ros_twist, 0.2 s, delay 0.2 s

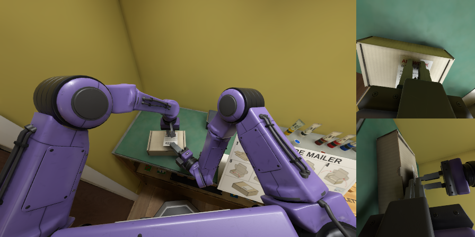R 419 -5 944, 81 57 -16, 21 -2 98, 3. L 498 2 937, 1 0 -100, -8 -100 0, 17. Base. Head -5 50. Camera 124 -6 1517, 64 -6 -77, -9 -100 0

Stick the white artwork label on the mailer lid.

right_twist: {linear: {x: -0.004, y: -0.002, z: 0.003}, angular: {x: 0.00, y: 0.00, z: 0.00}}
right_gripper: {position: 0.012}
left_twist: {linear: {x: 0.000, y: 0.000, z: 0.000}, angular: {x: 0.00, y: 0.00, z: 0.00}}
left_gripper: {position: 0.017}
cmd_vel: {linear: {x: 0.000, y: 0.000}, angular: {z: 0.00}}
head: {pan: 0.00, tilt: 0.00}
